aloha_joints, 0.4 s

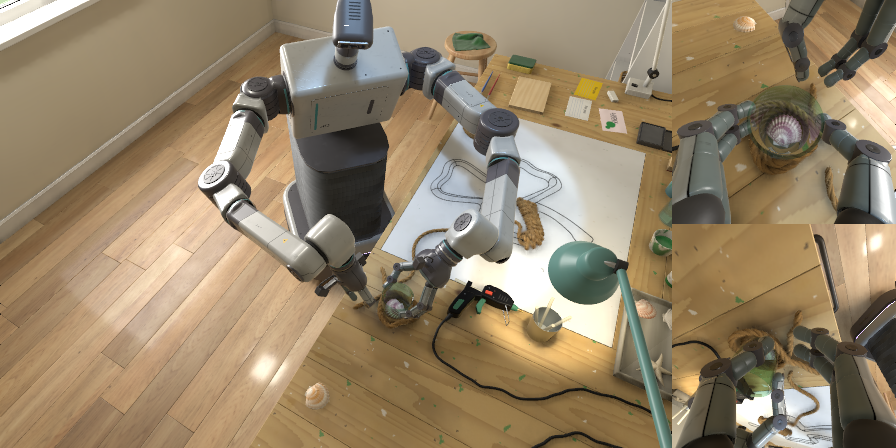R joints 109 29 -67 60 -95 92 7, 790 -143 60, 9 25 -96, -92 -36 -18, 21, tips 0 -19 146, 12 18 147, -12 18 147. L joints 113 17 -91 51 -51 57 -149, 819 -63 62, 13 -72 -68, -99 -17 0, 66, tips 0 43 145, 12 -39 146, -12 -40 146. Torso joints 54. Camera 1262 -301 945, -62 14 -77, 26 96 -4
[1.970, 0.301, -1.596, 0.885, -0.892, 1.002, -2.608, 0.52, 0.000, 0.043, 0.145, 0.012, -0.039, 0.146, -0.012, -0.040, 0.146, 1.900, 0.512, -1.175, 1.046, -1.649, 1.608, 0.119, 0.16, 0.000, -0.019, 0.146, 0.012, 0.018, 0.147, -0.012, 0.018, 0.147, 0.054]

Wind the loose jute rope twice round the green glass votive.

[1.970, 0.301, -1.596, 0.885, -0.892, 1.002, -2.608, 0.40, 0.000, 0.026, 0.143, 0.012, -0.026, 0.145, -0.012, -0.026, 0.145, 1.866, 0.717, -1.120, 1.346, -1.643, 1.528, -0.003, 0.17, 0.000, -0.020, 0.146, 0.012, 0.019, 0.147, -0.012, 0.018, 0.147, 0.054]
